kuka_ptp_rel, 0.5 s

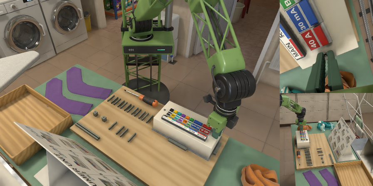R joints -19 49 78 0 53 -26, 959 307 91, 0 1 -100, -70 72 0, 8. Torso joints 581. Base. Camera 1437 62 720, -75 -5 -66, -4 100 -3

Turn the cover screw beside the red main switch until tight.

PTP_REL {A1 0.19, A2 -0.01, A3 0.04, A4 0.00, A5 -0.18, A6 44.73}
GRIP(0.0)
